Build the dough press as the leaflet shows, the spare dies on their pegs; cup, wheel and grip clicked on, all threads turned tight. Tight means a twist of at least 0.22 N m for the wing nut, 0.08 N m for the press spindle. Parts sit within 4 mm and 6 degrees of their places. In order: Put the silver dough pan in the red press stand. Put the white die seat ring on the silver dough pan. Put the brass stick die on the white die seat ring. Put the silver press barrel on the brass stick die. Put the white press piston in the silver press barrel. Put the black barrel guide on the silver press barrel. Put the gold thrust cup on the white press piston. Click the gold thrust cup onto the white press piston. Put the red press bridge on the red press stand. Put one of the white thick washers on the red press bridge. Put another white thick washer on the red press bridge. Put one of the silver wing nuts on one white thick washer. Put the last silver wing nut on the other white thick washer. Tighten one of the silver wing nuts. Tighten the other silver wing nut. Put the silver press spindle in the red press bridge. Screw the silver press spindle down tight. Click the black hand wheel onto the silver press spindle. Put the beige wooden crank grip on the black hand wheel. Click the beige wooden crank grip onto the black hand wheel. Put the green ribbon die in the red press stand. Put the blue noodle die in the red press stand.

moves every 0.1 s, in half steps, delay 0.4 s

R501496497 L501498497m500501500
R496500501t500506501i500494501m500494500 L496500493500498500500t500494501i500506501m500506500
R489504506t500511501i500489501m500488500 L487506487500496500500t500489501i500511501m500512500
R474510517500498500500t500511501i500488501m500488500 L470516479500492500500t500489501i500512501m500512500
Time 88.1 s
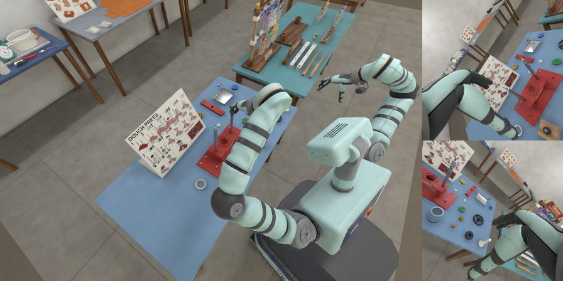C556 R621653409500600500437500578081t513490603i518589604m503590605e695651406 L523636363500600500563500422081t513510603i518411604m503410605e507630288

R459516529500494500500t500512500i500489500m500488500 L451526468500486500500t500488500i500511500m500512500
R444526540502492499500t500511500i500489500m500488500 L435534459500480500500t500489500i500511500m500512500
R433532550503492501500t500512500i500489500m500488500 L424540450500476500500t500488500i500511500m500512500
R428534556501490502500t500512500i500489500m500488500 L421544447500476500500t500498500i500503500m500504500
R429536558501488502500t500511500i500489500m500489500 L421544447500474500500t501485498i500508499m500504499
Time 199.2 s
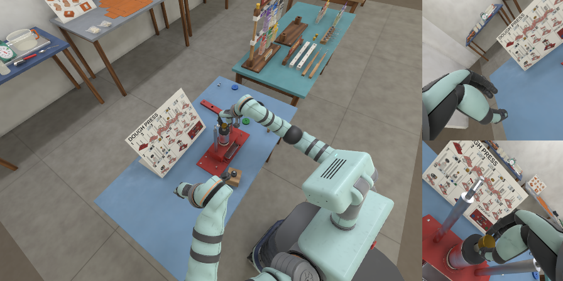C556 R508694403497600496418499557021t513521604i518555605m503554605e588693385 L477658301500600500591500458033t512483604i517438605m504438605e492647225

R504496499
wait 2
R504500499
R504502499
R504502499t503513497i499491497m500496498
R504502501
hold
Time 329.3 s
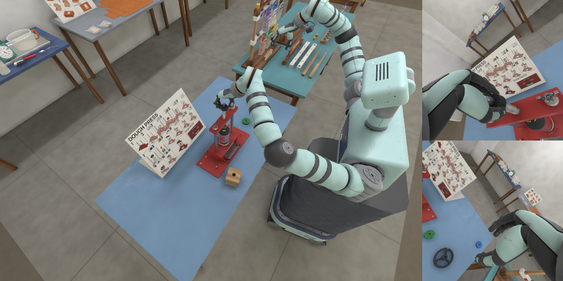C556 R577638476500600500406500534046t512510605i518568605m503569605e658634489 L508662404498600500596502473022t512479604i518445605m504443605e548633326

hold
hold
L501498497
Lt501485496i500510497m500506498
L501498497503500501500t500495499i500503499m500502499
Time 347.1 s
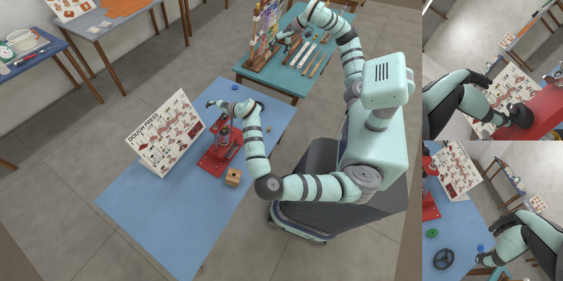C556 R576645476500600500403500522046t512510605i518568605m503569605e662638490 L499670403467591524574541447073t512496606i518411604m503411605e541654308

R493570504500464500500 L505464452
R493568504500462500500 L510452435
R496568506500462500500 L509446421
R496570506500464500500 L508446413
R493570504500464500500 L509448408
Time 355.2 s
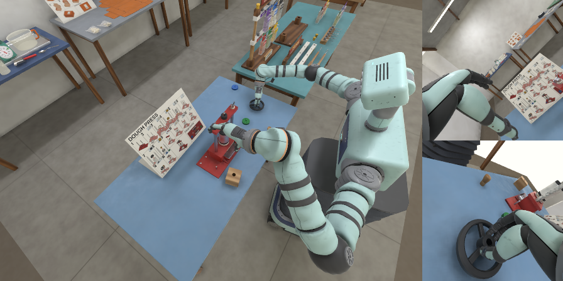C556 R566742485501600500469500405020t513523604i518555605m503555605e638687487 L505628338467591524575541447081t513510603i518411604m503411605e567638260

R465450497499536503500
R465452497500536500500
R465452497500536500500
R463452498501536502500
R463454498501536502500
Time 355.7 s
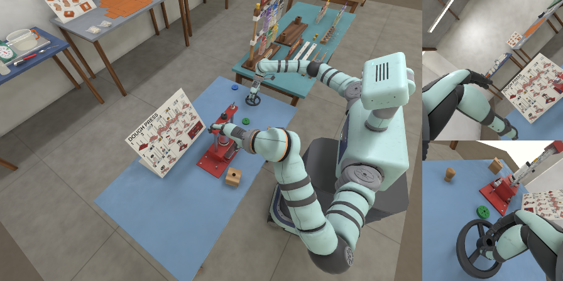C556 R557730485500600500439500421020t512523604i518555605m503555605e640681489 L505628338467591524575541447081t513510603i518411604m503411605e567638260

R463454496500536500500
R463456496500536500500
R461456498501536502500
R461456498501536502500e473470490
R463456496500536500500
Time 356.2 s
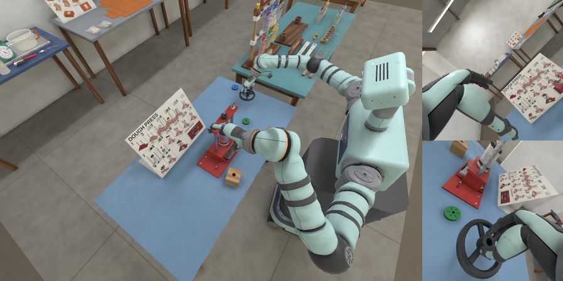C556 R546718484500600500415500447020t512523604i518555605m503555605e637675490 L505628338467591524575541447081t513510603i518411604m503411605e567638260

R463456496500536500500
R463460498501536502500
R466462499501532502500
R472466497500526500500
R482476498502518499500
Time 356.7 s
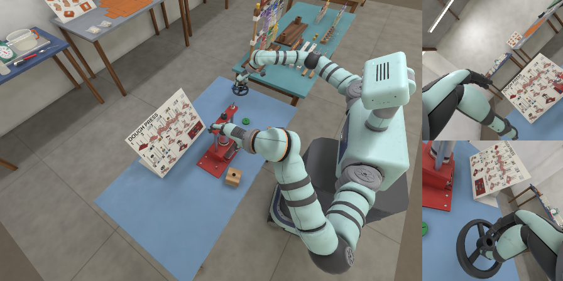C556 R535706484501600499402501479020t512523604i518555605m503555605e631667488 L505628338467591524575541447081t513510603i518411604m503411605e567638260

R490484497501510502500
R497490499501504502500
hold
R503496501
hold
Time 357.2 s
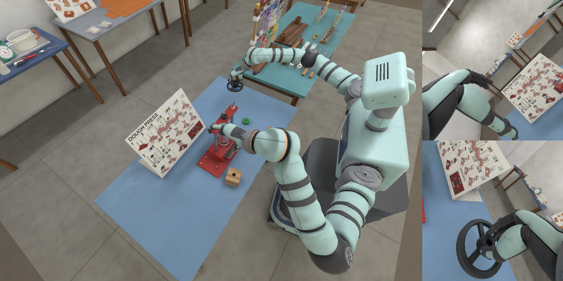C556 R527698483501600500400501504020t512523604i518555605m503555605e624661484 L505628337467591524575541447081t513510603i518411604m503411605e567638260

hold
hold
B499504500
B496516500
B493530500
B491542499
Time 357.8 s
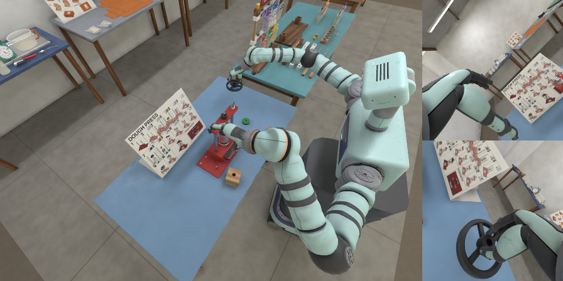C556 R526698484500600500400500505020t512523604i518555605m503555605e623660483 L505628337467591524575541447081t513510603i518411604m503411605e567638260

B489550499
B488554499
B489552500
B490546500
B492536499
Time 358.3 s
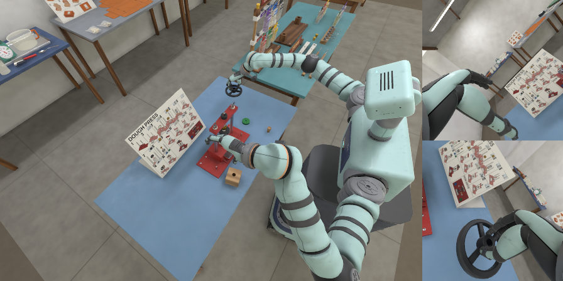C556 R524698469500600500400500505020t512523604i518555605m503555605e621660471 L503628323467591523574541447081t513510603i518411604m503411605e565638247

B495523499
hold
hold
Rm500492497
hold
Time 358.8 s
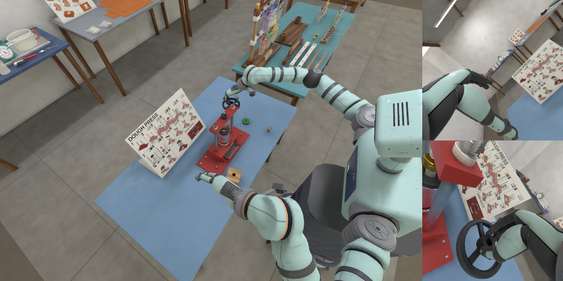C556 R519697443500600500400500505020t512523604i518555605m503555605e616661445 L497629297467591524574541447081t513510603i518411604m503411605e559638222

hold
hold
hold
hold
hold
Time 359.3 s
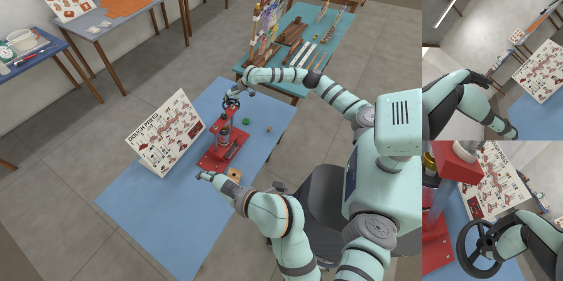C556 R519698444500600499400500505019t512523604i518555605m503555605e616660443 L498628298467591523574541447081t513510603i518411604m503411605e559638220

hold
hold
hold
hold
hold
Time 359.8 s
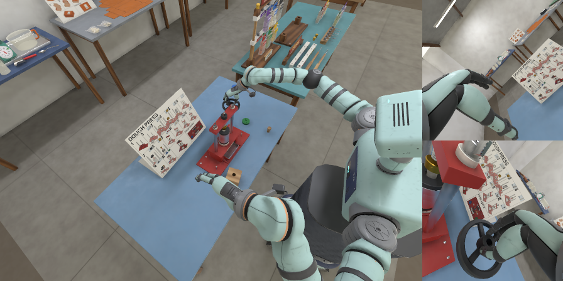C556 R519698443500600500400500505019t512523604i518555605m503555605e616660443 L497628297467591524574541447081t513510603i518411604m503411605e559638220

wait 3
R499486503
R494472506500504500500
R487450511500508500500
R483428512500510500500
R482408504500516500500
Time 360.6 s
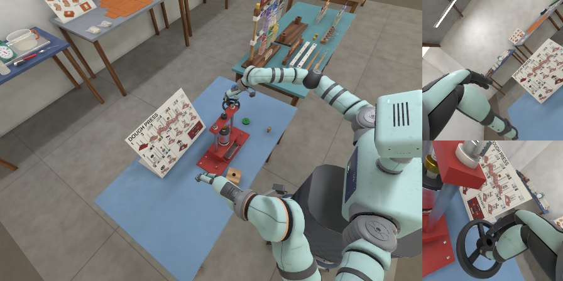C556 R519698444500600500400500505019t512523604i518555605m503555605e616660443 L497628297467591524574541447081t513510603i518411604m503411605e559638220

R482396489500522500500
R485394469503528501500
R492402450503534501500
R493420430500536500500
R491440417500536500500
